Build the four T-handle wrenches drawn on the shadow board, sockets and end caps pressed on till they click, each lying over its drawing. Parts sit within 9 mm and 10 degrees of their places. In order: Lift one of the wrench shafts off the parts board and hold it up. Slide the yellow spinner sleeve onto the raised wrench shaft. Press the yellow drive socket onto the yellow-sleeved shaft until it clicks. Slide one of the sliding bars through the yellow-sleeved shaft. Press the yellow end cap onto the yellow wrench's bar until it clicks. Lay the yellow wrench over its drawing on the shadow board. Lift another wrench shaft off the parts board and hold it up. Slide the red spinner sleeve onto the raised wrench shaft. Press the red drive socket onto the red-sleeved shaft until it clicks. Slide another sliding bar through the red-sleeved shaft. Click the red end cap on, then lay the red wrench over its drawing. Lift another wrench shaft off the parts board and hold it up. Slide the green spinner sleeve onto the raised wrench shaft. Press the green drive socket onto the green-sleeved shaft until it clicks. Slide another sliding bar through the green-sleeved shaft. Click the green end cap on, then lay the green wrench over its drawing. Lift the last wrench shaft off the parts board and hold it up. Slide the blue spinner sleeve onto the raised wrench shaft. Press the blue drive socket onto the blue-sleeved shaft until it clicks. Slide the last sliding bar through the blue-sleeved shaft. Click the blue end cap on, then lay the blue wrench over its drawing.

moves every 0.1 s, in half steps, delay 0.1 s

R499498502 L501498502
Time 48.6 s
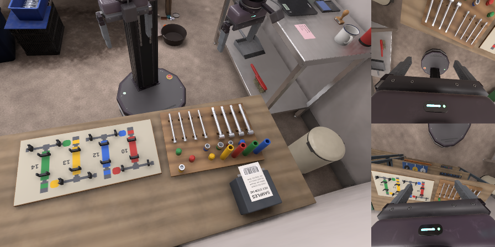C561 R472606372500600500586500551110e401523399 L554612385500600500414500449110e574531457

B503499498
L499500504 B510495491
B519490482
R499502496 B528485474
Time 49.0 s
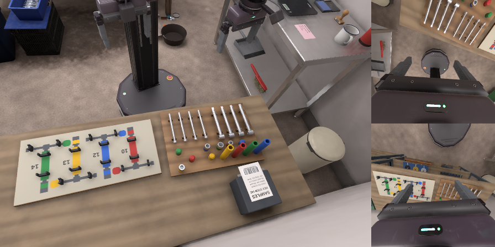C561 R471606371500600500587500549110e401523398 L553612381500600500413500451110e574531454

R498504493 B535481468
B540478463
B543477460
B544476458
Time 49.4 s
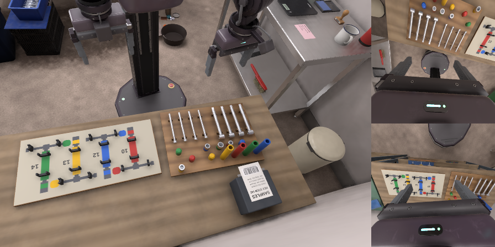C561 R459607352500600500592500540110e394523389 L542612354500600500408500460110e570531428

B543477460
B540479463
B534482468
B527485474
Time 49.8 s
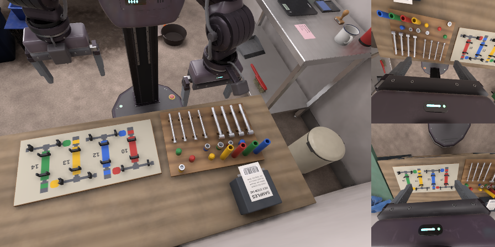C561 R443607333501600500596499529110e382523378 L526612325500600500404500472110e564531395

B519490482
B510495490
hold
hold
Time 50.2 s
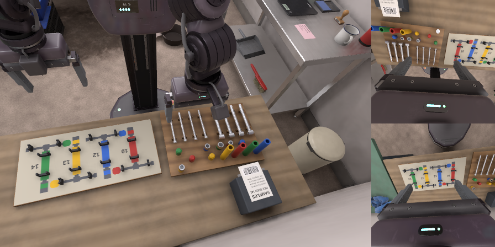C561 R436607326501600500597499524110e376523373 L518612315500600500403500476110e559531379

hold
hold
hold
hold
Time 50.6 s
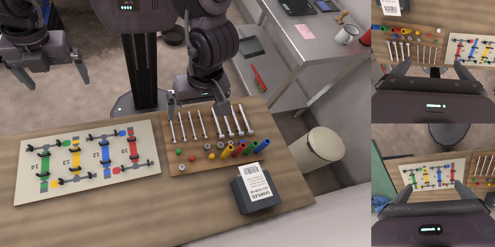C561 R437606328500600500597500524110e377523373 L519612316500600500403500476110e558531379

hold
hold
hold
hold
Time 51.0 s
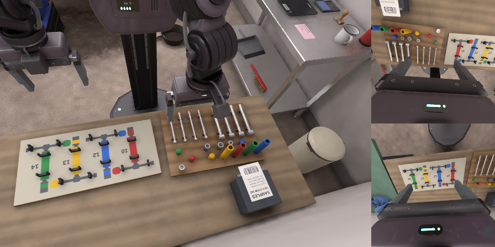C561 R437606327500600500597500524110e376523373 L519612316500600500403500476110e558531379

hold
hold
R500500502e504490490 L500502502e500496492
Re502484486 Le502490490
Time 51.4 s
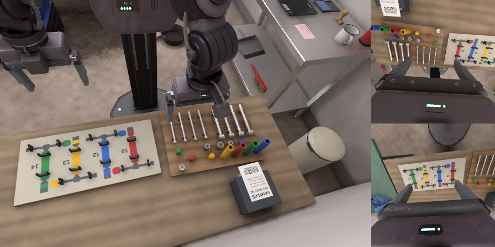C561 R437606327500600500597500524110e377523373 L519612315500600500403500476110e558531379

Re502482484 L502500504e504488490
R502502504e504480484 Le504488490
Re504478482 Le504484488
Re501474480 Le504482488
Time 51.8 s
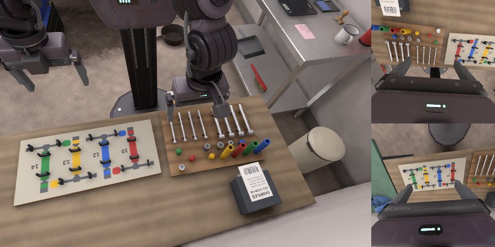C561 R437607327500600500597500524110e376519371 L519612316500600500403500476110e560528378

Re503472480 Le504482486
Re505472478 Le502482486
Re505472478 Le502482486
Re505472478 Le502482486
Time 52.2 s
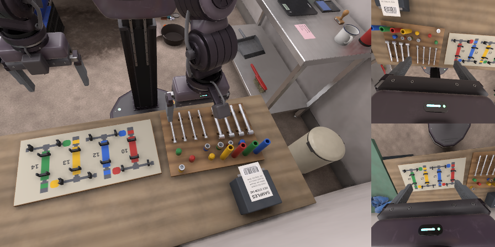C561 R437607327500600500597500524110e376513367 L519612316500600500403500476110e561524376

Re507472478 Le500480486
Re507472478 Le500480486
R500498504e509472478 Le500482486
Re509472478 Le500484486
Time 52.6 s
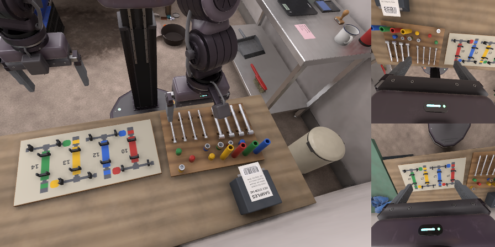C561 R437607327500600500597500524110e377507363 L519612316500600500403500476110e562519373

Re509478480 Le498486488
Re508484484 L500498502e498488490
Re508488488 Le498492492
L502496504
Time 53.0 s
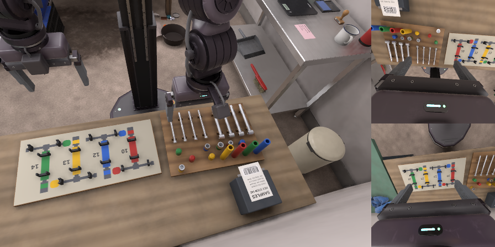C561 R437607327500600500597500524110e378502360 L519612315500600500403500476110e562515371

Re506494494 Le498498496
hold
hold
hold
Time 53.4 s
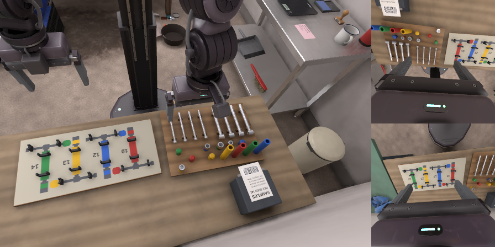C561 R437607327501600500597499524110e378500359 L519612316500600500403500476110e562514371

R500496502
hold
E505505
E524524
E547548
